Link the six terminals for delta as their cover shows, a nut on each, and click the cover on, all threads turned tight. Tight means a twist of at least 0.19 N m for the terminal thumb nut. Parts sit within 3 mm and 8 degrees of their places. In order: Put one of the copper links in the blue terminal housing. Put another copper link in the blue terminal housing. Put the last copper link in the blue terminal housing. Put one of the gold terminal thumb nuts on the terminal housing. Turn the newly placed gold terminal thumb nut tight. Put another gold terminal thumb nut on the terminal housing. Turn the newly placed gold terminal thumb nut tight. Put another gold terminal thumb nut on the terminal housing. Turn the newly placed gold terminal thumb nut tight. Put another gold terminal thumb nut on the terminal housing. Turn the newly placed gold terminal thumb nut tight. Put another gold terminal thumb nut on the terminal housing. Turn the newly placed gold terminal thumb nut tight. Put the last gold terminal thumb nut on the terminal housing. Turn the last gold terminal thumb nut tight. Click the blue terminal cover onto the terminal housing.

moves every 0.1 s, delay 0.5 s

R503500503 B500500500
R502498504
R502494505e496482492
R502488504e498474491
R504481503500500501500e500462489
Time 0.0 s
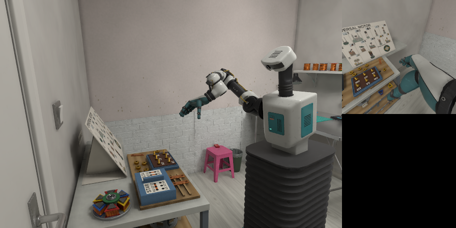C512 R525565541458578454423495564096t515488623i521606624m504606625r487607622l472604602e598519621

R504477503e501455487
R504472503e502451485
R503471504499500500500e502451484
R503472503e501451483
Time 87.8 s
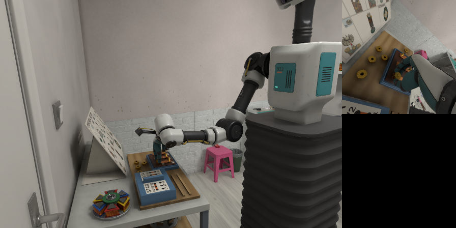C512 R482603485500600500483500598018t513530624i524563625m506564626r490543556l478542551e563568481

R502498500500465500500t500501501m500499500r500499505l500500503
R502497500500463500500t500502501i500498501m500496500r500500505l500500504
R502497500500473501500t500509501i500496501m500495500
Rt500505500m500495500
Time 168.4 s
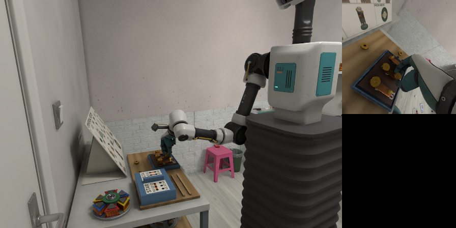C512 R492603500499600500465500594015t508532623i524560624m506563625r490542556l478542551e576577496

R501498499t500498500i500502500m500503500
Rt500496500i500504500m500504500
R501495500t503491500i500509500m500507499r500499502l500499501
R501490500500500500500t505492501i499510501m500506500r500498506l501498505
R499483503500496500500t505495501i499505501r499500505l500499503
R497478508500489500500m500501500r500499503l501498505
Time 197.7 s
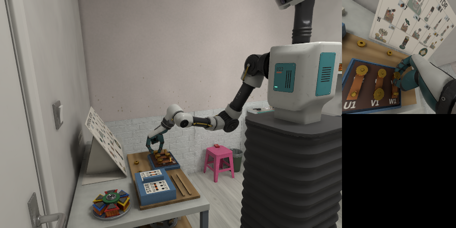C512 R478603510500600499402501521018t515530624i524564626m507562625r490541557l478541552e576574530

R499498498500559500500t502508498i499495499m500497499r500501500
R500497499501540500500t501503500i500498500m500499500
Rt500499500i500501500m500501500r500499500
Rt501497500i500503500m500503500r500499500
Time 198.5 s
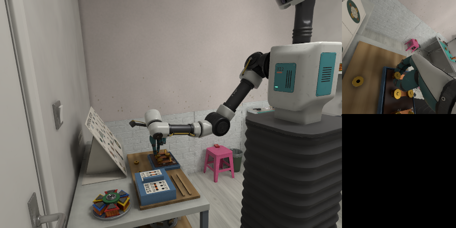C512 R477603509500600499518501598018t514530624i524564626m506563625r490543556l478542551e552565496

R503497501500439501500m500501500l500500503
R502498500500440501500r500500504l500500503
R501498500500439500500t500501500i500498500r500500503l501499503
R501498500500439501500t500505499i499496499m500497499
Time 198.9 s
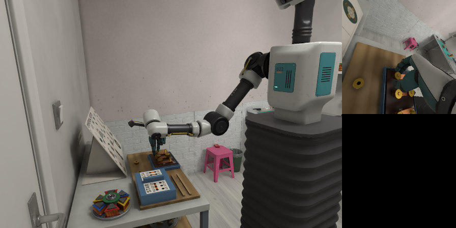C512 R477603509500600500512500599029t515525624i524570626m506568625r490541557l478542551e553565497

R501499500500439501500t500504500i500494500m500495500
R501500499500440501500t500510500i500494500m500489500l500500501
R501500499500443500500m501496500
R501499499500462500500t500503500i500494500m500495500
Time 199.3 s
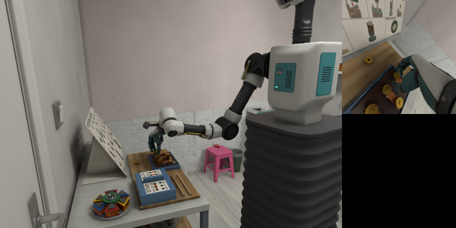C512 R478602509500600499440501580035t515522624i524572626m506572625r490540564l478540557e568575508

R501499499499483500500i500497499m500499499
Rt500504498i499495498m500496498r500500499l500500499
R501499499t500509497i499495498m500495498r500500497l501500497
Rt500510497
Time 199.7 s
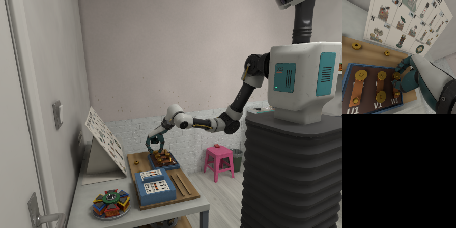C512 R478602510500600500401500512024t515527624i524566626m506567625r490540566l479539559e576573532

R501499499500512500500i499495499m500495499r500500497l501501497
R501499499500533500500r500500497l500500498
R501499499500551499500i499494498l500500498
R500499498500560499500m500494498r500500497l500500498
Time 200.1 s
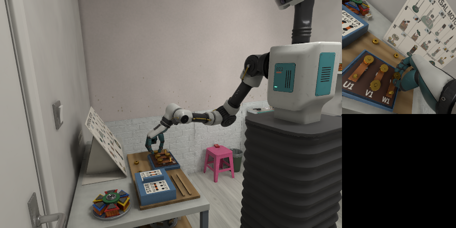C512 R478602510499600500402499478019t516530624i524564625m506564625r490540566l479539559e576567543

R500499498500561499500
R500499498501562500500t502509498i499495499r500501497l500501498
R501499499501561500500
R501499499501561499500
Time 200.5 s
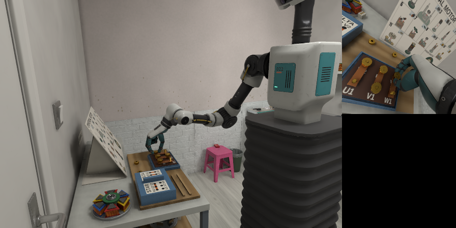C512 R478602510499600499400499495017t515531624i524564625m506563625r490540562l479540556e577570538

R500499499500561499500r499501498l500501498
R500499499500561499500
R500498499500549500500t501505499i499497499m500497499r500500499l500500499
R501498499500527500500t501500500i500501500m500499500r501499501l500499501
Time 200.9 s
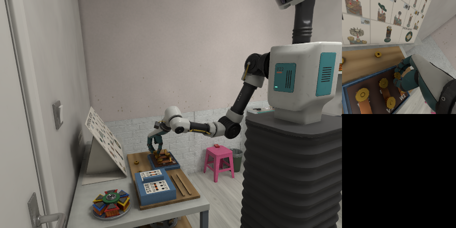C512 R478603509500600499426501567017t514531624i524563625m506563625r490540559l479540553e571576513

R501498499500510499500t501498500i500502500m500502500
Rt501496500i500504500m500503500r500500501
R501498499500489500500t501492500i500507500m500507499r500500502l501500502
R502497500500470500500t500494500i500507500m500507499r500500504l500500503
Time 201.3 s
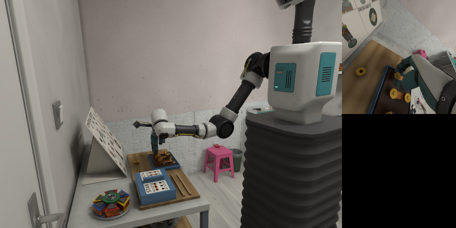C512 R477603509499600499498501600017t515531624i524563625m506563625r490541557l478541551e556568498

R502497500500453500500i500504500m500504500r500499504l500499503
R502496501500446501500r499500505
R502497501500445501500r499500504l500500502
R502498501501445501500l501500502
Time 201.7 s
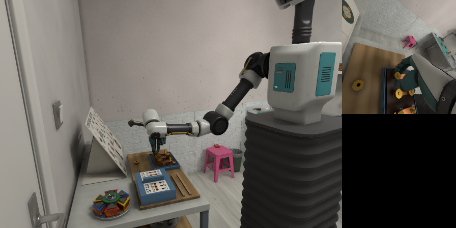C512 R477602509500600500522500598022t515529624i524566625m506566626r491541557l478540552e551564496

R501499499501445500500t500502500i499498500m500499500r500500502l501500504
R501499499500444501500t500507499i499496499m500497499r500501500l501500502
R501499500500445500500t500509500i500489500m500489500r500500501l500500502
R502500500500445500500t500501500i500499500m500498500
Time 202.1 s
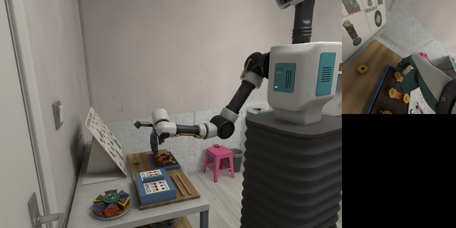C512 R477602509500600499472501596034t515523624i524572625m506572625r491540562l478539555e562571501

R501499500500456500500t500504499i500498499m500498499r500500499l500500499
R501499499499476501500t501508498i499498499m500499498r500500497l501500497
Rt501511498i499494499m500494499
R501499498499499500500r500500497l501500497
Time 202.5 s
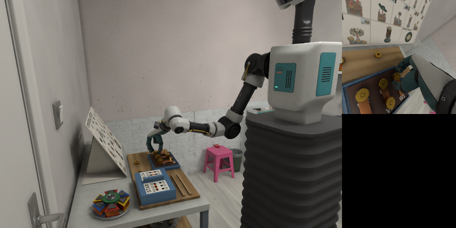C512 R477602509500600500415500552030t515525624i523570625m506571625r490540565l479539559e573576518

Ri500495499r500500497
R500499499i500495499l500500498
Rt501511497i500494499m500494498r500500497l500500498
Rt502518494i499490497m499491496l500500498
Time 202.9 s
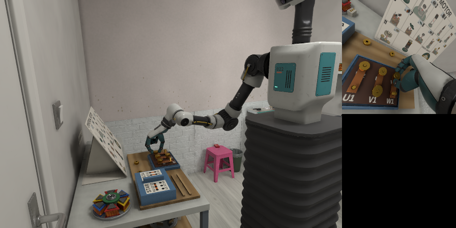C512 R478602510500600500400500498021t515530623i523565625m506566624r490540564l479539558e576571537

R500500499500501500500t502520493m499491496r500501497l500501498
R500501499500508500500t502518494l500501498
R500501499500516500500t501514496i499493498m500494498r500501498
R500501498500523499500t501516495i498492498m500493498r500501499l500501499
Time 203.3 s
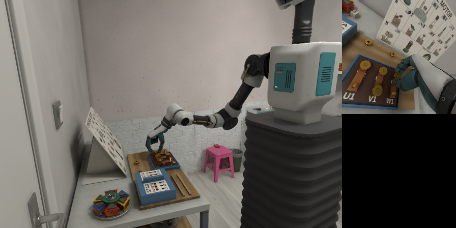C512 R478602510499600499400499496018t515531624i524564625m506564625r490540561l479540555e577571538

R500501499501525499500t503519494i498491498m500491497l500501499
R500501499501525499500t505521493i498490497m500490496r499501499
R500501499500525500500r499501499
R500501500500526500500r500501499
R500501500500526500500t507521493r500501499
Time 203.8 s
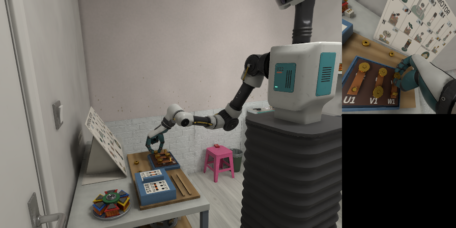C512 R478602509499600499400499506016t514531624i524563625m506563624r490541557l479541552e577572534

R501501499501526499500
R501501499501526499500
R500501499500526499500
R501501500500526500500t509521492m499489496
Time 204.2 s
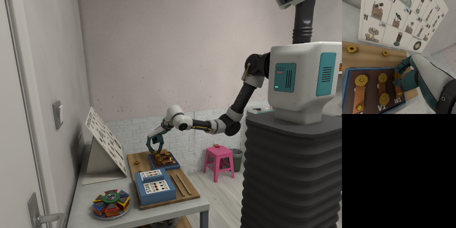C512 R478602509500600499407500537016t513532624i524562625m506564625r490542556l478542551e575575523

R501501500500526500500
R501501500500526499500t512521493
R501501500500526499500
R501501500500526499500
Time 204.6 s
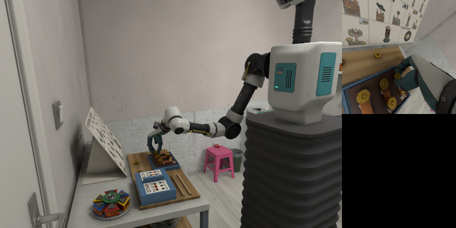C512 R477602509499600500424500565016t512532624i524562625m506564625r490543556l478542551e572576513

R501501500501527499500t514522492
R502500500501525499500
R504500500500517499500t505520493i498495499m500487495
Rt497514495i499495499m500485494
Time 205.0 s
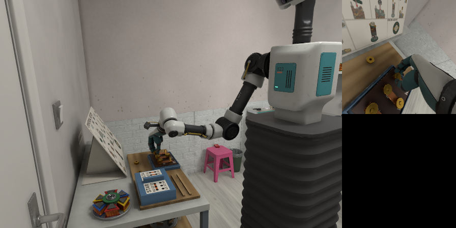C512 R477602509499600499449500586016t510532623i524561625m506564625r490543556l478542551e566574506

Rt493510497i499495499m500488496
R505500498500501500500t493506498
Rt492504499i500497499m500491497
Rt492501500i500498499m500492497
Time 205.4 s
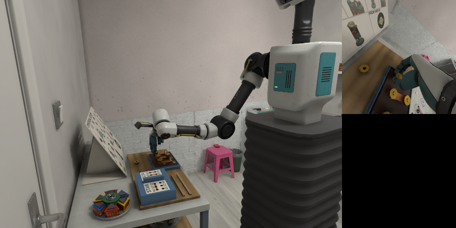C512 R476603509499600500480500598009t523537622i523557623m506564625r490543556l478542551e559570500

Rt493498500i500499499m500493497r500500501l500500501
R504500498t492490503i500505501m500499499r500499504l501499503
R504499498t490480504i501512501m500506500r500498508l501498507
Rt490477504i501514501m500508500r500499505l500498505
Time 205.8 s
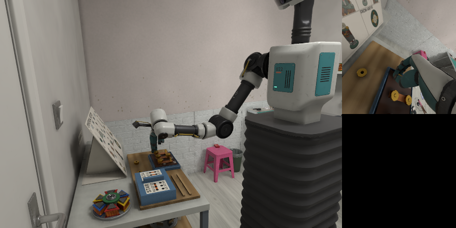C512 R476602510499600500487500599000t525546620i523556624m506563625r490543556l478542551e558569499

Rt489477504m500508500
R503500500t493485501m500504500r500500502l500500502
R502499501500493500500t499499500i500499500m500498500
R501498501500479500500t501504500r500500502
